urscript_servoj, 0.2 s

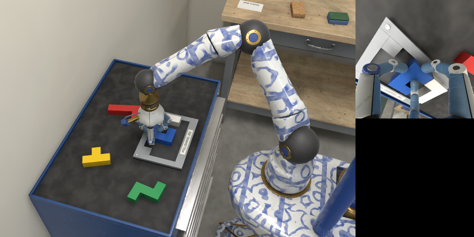R joints -137 -43 -121 100 -42 64 105, 521 -19 28, -3 -2 -100, 26 -97 2, 33, tips 0 -25 132, 21 12 133, -22 12 133. Torso joints 574. Base. Camera 215 746 1053, 18 -63 -75, -96 -29 1
servoj([-2.3891, -0.7464, -2.1126, 1.7510, -0.7306, 1.1099, 1.8410])
rq_move(195)
set_thumb([0.000, -0.025, 0.132])
set_index([0.021, 0.012, 0.133])
set_middle([-0.022, 0.012, 0.133])
set_torso([0.574])
set_base([0.000, 0.000, 0.0000])

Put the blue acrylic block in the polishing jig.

servoj([-2.3892, -0.7467, -2.1129, 1.7500, -0.7306, 1.1108, 1.8412])
rq_move(191)
set_thumb([0.000, -0.026, 0.132])
set_index([0.022, 0.013, 0.133])
set_middle([-0.023, 0.013, 0.134])
set_base([0.000, 0.000, -0.0001])
